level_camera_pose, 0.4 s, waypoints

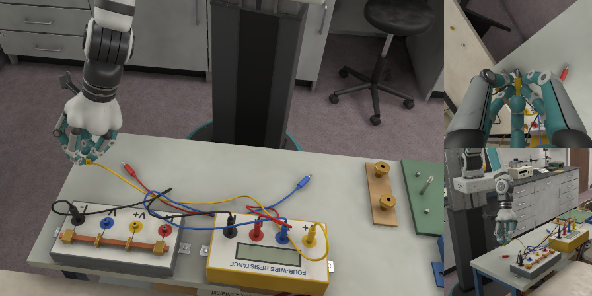R -269 609 516, -33 92 -22, 94 30 -16, 23, tips 0 -26 146, 25 -9 147, 9 7 145, 12 -17 93, -9 -6 145. Base. Camera 739, 0 75 66, 100 -1 0
R433652379467592478594530484023t500500500i500500500m500500500r500500500l500500500 B500500500

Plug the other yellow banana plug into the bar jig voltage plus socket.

R441650372480583448593499462019m487489490l514509490
